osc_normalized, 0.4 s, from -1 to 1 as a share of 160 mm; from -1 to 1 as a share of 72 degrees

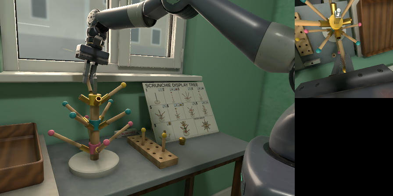R 720 -30 284, 5 21 -98, 39 90 21, 10. Camera 178 499 357, 47 -87 -17, -87 -48 5

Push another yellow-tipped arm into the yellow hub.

[-0.047, 0.019, -0.039, 0.000, 0.001, -0.007, 1.00]
